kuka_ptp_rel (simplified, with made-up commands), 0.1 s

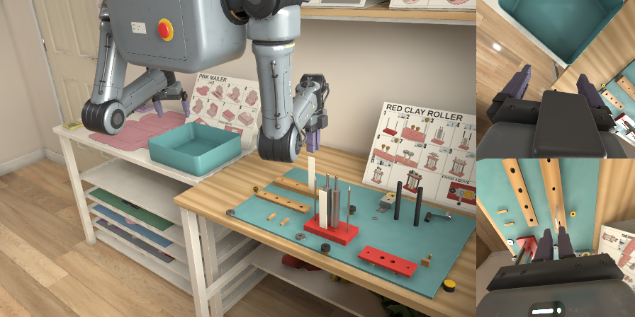R joints -1 0 -18 101 -4 -100 112, 404 -118 191, 0 -1 -100, 100 0 0, 15. L joints -32 -3 14 137 41 -91 -24, 256 383 267, 24 12 -96, 49 -87 1, 94. Torso joints 723. Base. Camera -712 -811 783, 66 61 -43, 65 -76 -7

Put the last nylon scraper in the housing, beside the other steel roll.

R: PTP_REL {A1 0.48, A2 -0.53, A3 0.36, A4 -1.02, A5 -0.20, A6 0.10, A7 -0.59}
L: PTP_REL {A1 0.08, A2 0.06, A3 0.00, A4 -0.03, A5 -0.01, A6 -0.04, A7 0.05}
